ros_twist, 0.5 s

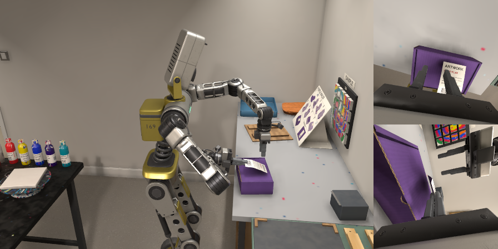R 382 -72 121, 99 5 -14, 14 1 99, 0. L 473 -7 147, 0 0 -100, 4 -100 0, 40. Base. Camera 243 -1531 961, -9 91 -40, 100 8 -3

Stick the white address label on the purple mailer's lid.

right_twist: {linear: {x: -0.012, y: -0.001, z: -0.053}, angular: {x: 0.00, y: 0.00, z: 0.01}}
right_gripper: {position: 0.000}
left_twist: {linear: {x: 0.003, y: -0.105, z: -0.099}, angular: {x: 0.00, y: 0.00, z: 0.00}}
left_gripper: {position: 0.040}
cmd_vel: {linear: {x: 0.000, y: 0.000}, angular: {z: 0.000}}
